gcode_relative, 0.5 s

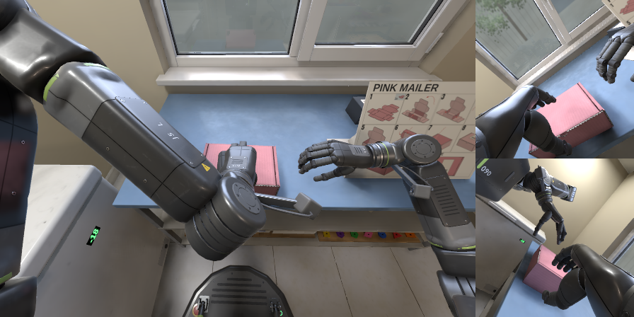R 406 -192 110, 2 62 -79, 3 79 62, 52, tips 15 13 124, 21 80 125, 4 80 125, -13 81 122, -27 83 110. L 374 -14 150, 31 -7 -95, -95 3 -32, 87, tips 15 5 124, 20 -95 127, 4 -99 125, -12 -100 121, -27 -98 106. Base. Head 2 43. Camera 147 0 492, 63 2 -78, 3 -100 -1

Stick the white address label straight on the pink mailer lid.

T1 G91 G1 X0.0 Y0.0 Z0.0 A0.0 B0.0 C0.0 S52.1
T2 G91 G1 X28.5 Y-36.5 Z11.7 A-15.6 B5.1 C-4.6 S87.3
